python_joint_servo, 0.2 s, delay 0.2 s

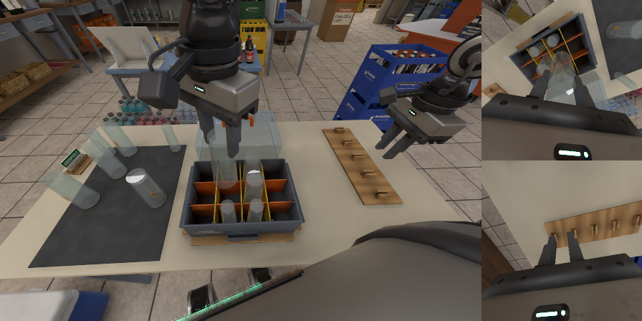R joints 80 109 -75 124 -84 92 -59, 257 -453 172, 1 0 -100, 96 -28 1, 22. L joints 126 4 -101 99 125 -78 31, 320 -59 260, 0 1 -100, 83 55 0, 45. Torso joints 392. Base. Head -19 50. Camera 113 -25 460, 60 -20 -77, -32 -95 0
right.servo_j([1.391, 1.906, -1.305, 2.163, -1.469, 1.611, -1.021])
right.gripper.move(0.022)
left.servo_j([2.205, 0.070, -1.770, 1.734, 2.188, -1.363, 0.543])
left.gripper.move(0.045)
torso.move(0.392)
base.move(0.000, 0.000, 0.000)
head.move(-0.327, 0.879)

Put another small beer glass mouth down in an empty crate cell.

right.servo_j([1.392, 1.907, -1.305, 2.163, -1.468, 1.611, -1.022])
left.servo_j([2.155, 0.046, -1.821, 1.769, 2.125, -1.283, 0.575])
left.gripper.move(0.035)
